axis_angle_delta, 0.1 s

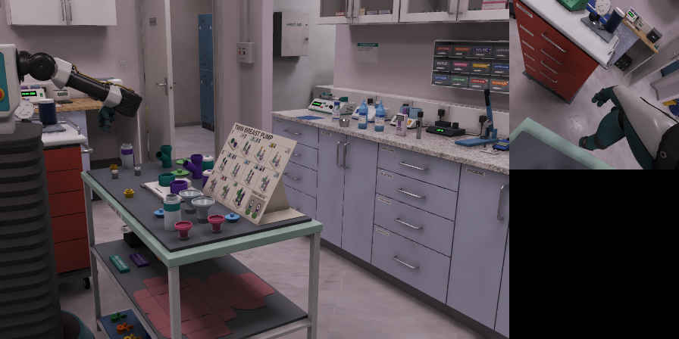R 437 -418 182, -7 6 -100, 97 23 -5, 74, tips 15 3 125, 24 92 126, 6 92 125, -10 40 66, -22 39 60. Base. Camera -2018 -252 613, 91 -34 -26, -35 -94 0

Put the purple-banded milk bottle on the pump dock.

position: -1.6 -1.9 -1.0; rotation: -0.39 0.42 0.82 9.7; gripper: 7.5; thumb: 0.0 -0.1 0.0; index: 0.0 0.1 0.0; middle: 0.0 0.0 0.0; ring: 0.0 0.0 0.0; little: 0.0 0.0 0.0
base: 0.0 0.0 0.0
